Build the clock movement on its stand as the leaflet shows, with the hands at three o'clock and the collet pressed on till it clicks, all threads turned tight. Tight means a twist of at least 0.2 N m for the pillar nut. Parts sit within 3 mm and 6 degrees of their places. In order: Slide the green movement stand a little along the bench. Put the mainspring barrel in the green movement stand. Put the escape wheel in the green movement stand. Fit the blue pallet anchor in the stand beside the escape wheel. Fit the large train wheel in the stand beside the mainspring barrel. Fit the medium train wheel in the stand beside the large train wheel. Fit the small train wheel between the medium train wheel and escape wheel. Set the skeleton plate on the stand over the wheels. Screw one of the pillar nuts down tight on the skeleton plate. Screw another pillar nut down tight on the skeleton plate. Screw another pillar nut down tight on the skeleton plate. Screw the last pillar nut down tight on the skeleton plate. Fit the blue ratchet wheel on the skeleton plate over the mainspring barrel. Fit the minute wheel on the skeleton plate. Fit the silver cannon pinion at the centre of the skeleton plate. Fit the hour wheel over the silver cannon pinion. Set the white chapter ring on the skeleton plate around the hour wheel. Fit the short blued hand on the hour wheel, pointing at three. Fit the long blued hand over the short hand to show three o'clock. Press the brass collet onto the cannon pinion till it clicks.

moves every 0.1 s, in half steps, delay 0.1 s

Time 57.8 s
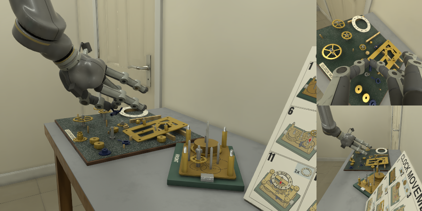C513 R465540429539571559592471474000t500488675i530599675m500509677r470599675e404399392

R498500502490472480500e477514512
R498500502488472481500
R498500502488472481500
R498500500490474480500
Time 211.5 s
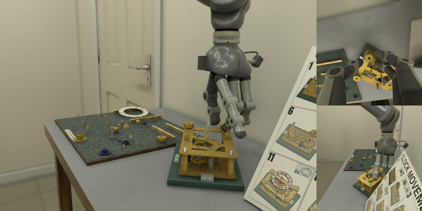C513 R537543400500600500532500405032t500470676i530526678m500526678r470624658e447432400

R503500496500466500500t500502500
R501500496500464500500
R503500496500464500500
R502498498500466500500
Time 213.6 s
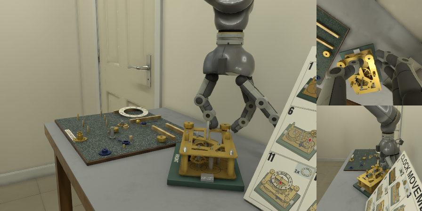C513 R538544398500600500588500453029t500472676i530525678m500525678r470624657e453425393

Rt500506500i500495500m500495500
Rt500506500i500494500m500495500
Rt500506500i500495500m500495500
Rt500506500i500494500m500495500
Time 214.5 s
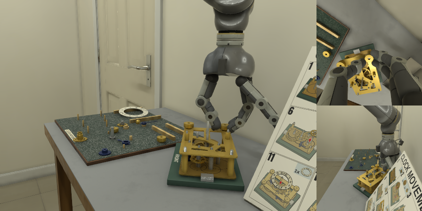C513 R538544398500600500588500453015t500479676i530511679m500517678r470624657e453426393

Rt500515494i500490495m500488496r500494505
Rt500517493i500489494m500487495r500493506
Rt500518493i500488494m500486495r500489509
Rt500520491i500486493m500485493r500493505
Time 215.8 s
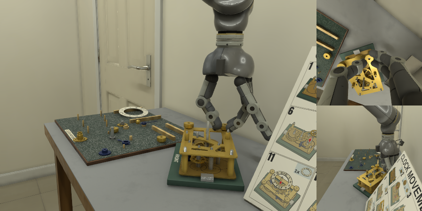C513 R538545398500600500584500446009t500482675i530508677m500515677r470604673e453426394

R498498502500534500500
R498498502500534500500
R498498502500536500500
R500500502500538498500
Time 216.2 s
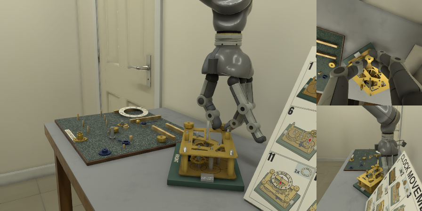C513 R537545399499600499568500427008t500483674i530507677m500515677r470604673e451428396

R500500502500538498500e489514514
R500498502500536500500
R500498502500534500500
R500500500500528500500m500479491
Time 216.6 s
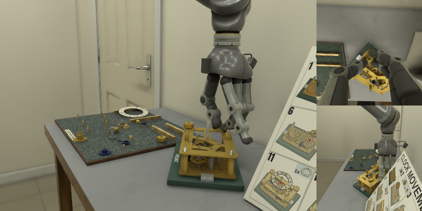C513 R537545399500600500544500410008t500483674i530507677m500515677r470604673e448431399

R500500500500520500500
R500498500500516500500
R500498498500514498500
R500500498500514498500
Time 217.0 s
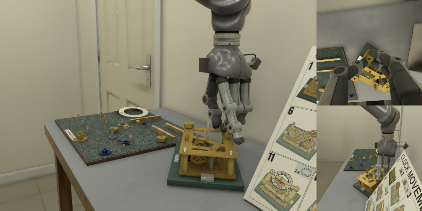C513 R537545400499600500535500406008t500483674i530507677m500515677r470604673e448432400

R500500498500516500500
R502498498500516500500
R500500498500516500500e494514509
R500500498500516500500
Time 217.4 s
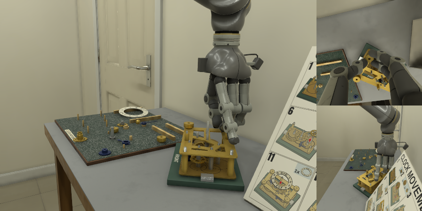C513 R537545400499600500527500404008t500483674i530507676m500515677r470604673e448433400

R500500498500516500500i500485492m500478490
R500500498500516498500
R500500498498516498500
hold
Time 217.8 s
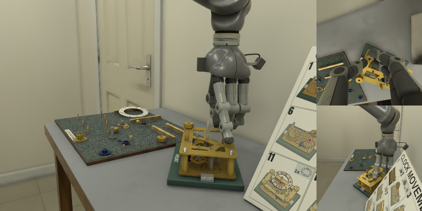C513 R537544400500600501518501402009t500483674i530506676m500516678r470605673e447435401

Ri500487493m500476489
R499502496500504500500
hold
Rt500519491i500494497
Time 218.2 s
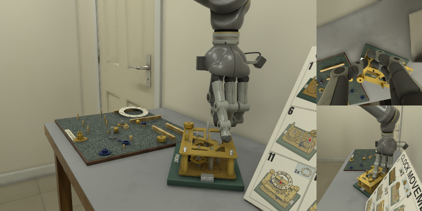C513 R537543400500600501514501401001t500489672i530501674m500514677r470605672e446435402

Rt500517492i500489494m500481492
R502500500500500500500
hold
hold
Rt500518491i500488493m500480492r500504497
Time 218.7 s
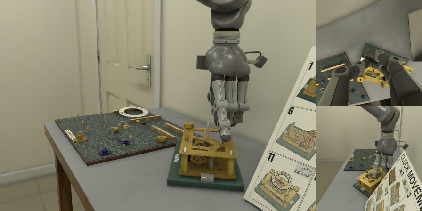C513 R537543400500600501513501401001t500489672i530501675m500513677r470605672e446434402

R500500500500500500500
Rm500479491
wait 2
Rt500519491i500487493
Rt500515493i500491495m500482493r500509494
Rt500500499i500506500m500496498r500508495
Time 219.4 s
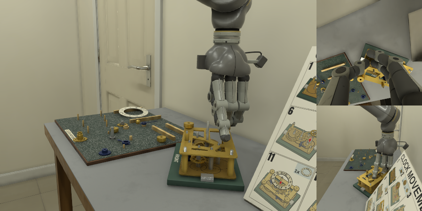C513 R537543400499600501513501401000t500490672i530501675m500513677r470603673e447434402

Rt500485502i500522502m500510500r500514490
Rt500481504i500520503m500514501r500518486
Rt500478504i500525504m500515501
Rt500486503i500513502m500508501
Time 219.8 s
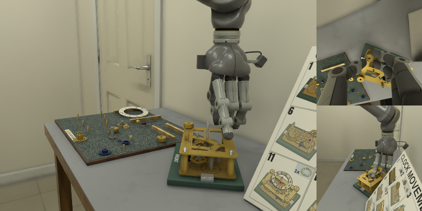C513 R537543400500600501513501401022t500477675i530519677m500523678r470619662e446434402

R500500500t500495500i500506500m500502500
Rt500500499i500501500
R500494500t500502500
R498486500498498500500t500501500
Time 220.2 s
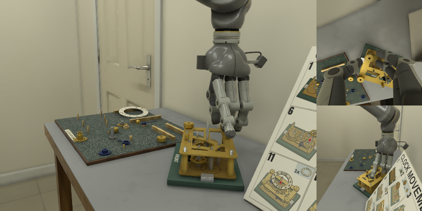C513 R537543400500600501513501401035t500469676i530528678m500528678r470624658e446434402

R485470503498496500500
R469454514500494500500
R450458524500492500500
R434480531500488500500
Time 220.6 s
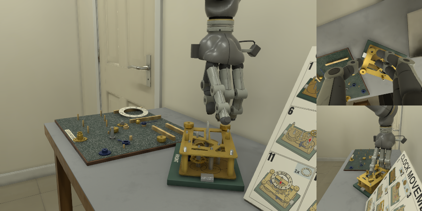C513 R530535403500600500518500402034t500470676i530528678m500528678r470624657e439427402

R422498541500486500500
R413506547498484502500
R404508548498484502500e423488517
R402510547500484500500e420488514
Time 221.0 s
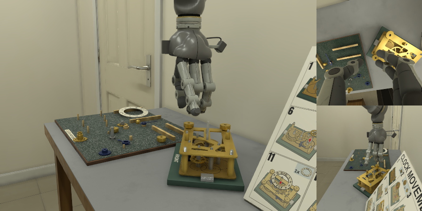C513 R512535413500600500529500404034t500470676i530528678m500528678r470624657e423422406

R404508550500484500500
R404508548500484502500
R404510548500482502500
R404510550500482502500
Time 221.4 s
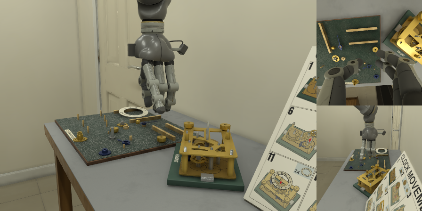C513 R493537422500600500540500408034t500470676i530528678m500528678r470624657e410420406

R409508547500484500500
R418506542500486500500e437498497
R432510535500488502500e449504500
R445520528500490502500
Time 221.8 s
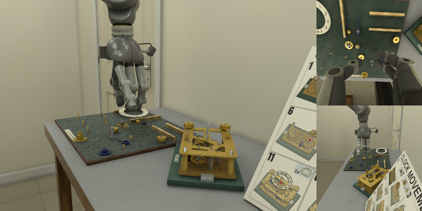C513 R473539432500600500550500414034t500470676i530528678m500528678r470624657e395418406

R463526519500494500500
R480528510
R493522503500498500500
hold
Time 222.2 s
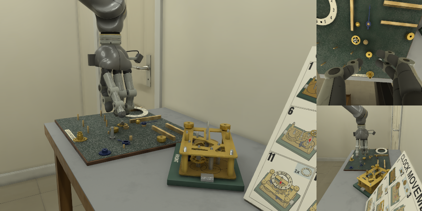C513 R466545436500600499554499416034t500470676i530528678m500528678r470624657e389421407

hold
hold
hold
hold
hold
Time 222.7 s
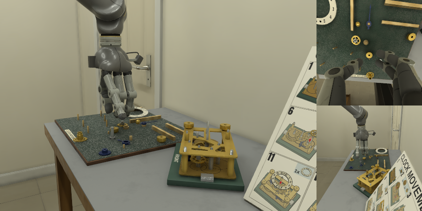C513 R466545436500600500554500416034t500470676i530528678m500528678r470624657e389421407

R500514498t500499500i500501500m500501500
R502530498502502502500
R502546498
R504552499500500500500
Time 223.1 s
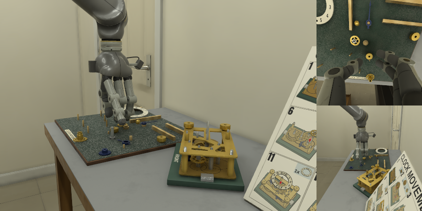C513 R467549436499600500553501415036t500469676i530528678m500529678r470624657e391422408

R500542500
R500526500
R500512500
hold
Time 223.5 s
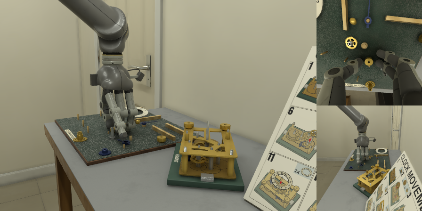C513 R467558436499600500554500416036t500469676i530529678m500529678r470624657e393428411

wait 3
Rt500508500i500491500m500492500
Rt500502500i500499500m500499500
Rt500505499i500497499m500497499r500498501
Rt500508498i500495499m500494499r500494505
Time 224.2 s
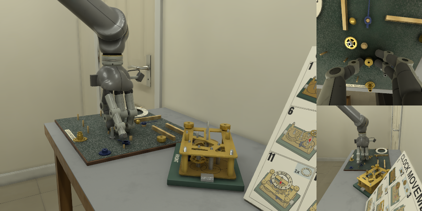C513 R467558436499600500554500416028t500473676i530524678m500525678r470624657e393428411

Ri500493499m500493499r500491507
Rt500503501i500496501m500497501r500505495
Rt500497501i500497501m500502501
Rt500500501i500501500m500499500r500511491
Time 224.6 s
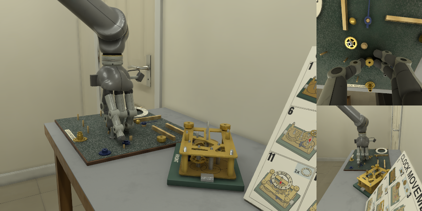C513 R467558436499600500554500416021t500477675i530520677m500522678r470613666e393428411

Rt500504499i500499499m500497499r500505496
Rt500509497i500495498m500493498r500498501
R500494498m500493498r500492506
R500484498r500492506
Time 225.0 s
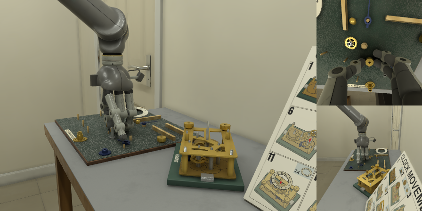C513 R467558436499600500554500416020t500478675i530518677m500522678r470620661e393428411

R500468500m500492498r500492506
R500452502t500505499r500492505
R500448500r500492505e485472485
R500456498m500491497r500493504
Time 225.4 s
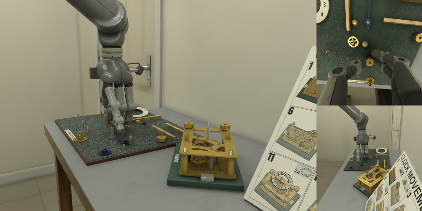C513 R467551436500600500554500416019t500479675i530514676m500522678r470610669e392424408

R498474500i500499500r500493504
R500488500
Rt500506498r500495502
hold
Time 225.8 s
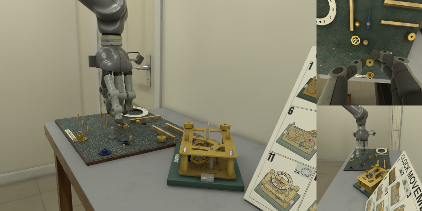C513 R467545435500600500554500416019t500479675i530514676m500522678r470601674e390420407

Rr500496501
R505500495500502500500m500491497r500496502
R511496488500506500500
R524492474500514500500
